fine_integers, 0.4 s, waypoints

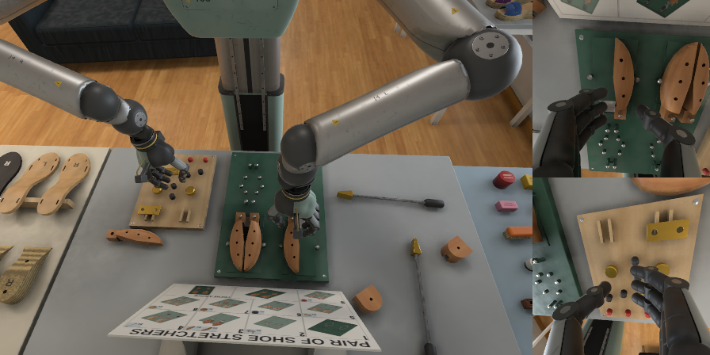R 315 -183 75, 2 16 -99, -3 -99 -16, 28, tips 0 -24 145, 23 22 146, 0 22 146, -23 22 146. L 443 151 81, 3 2 -100, -2 -100 -2, 40, tips 0 30 145, 23 -28 147, 0 -28 147, -23 -28 147. Base. Camera 783 118 775, -57 -5 -82, -5 100 -2
31494,-18328,7506,-29800,402,-204,2805,0,-2365,14455,2303,2170,14636,0,2210,14634,-2303,2190,14603,44262,15107,8125,-31215,348,-422,4046,0,3020,14474,2303,-2803,14661,0,-2796,14673,-2303,-2803,14652,0,0,0

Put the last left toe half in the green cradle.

31502,-18324,7509,-29797,403,-197,2808,0,-2380,14466,2303,2159,14642,0,2221,14628,-2303,2201,14598,44268,15084,8291,-31202,354,-385,4049,0,3013,14441,2303,-2837,14651,0,-2807,14667,-2303,-2813,14646,-8,-4,-2
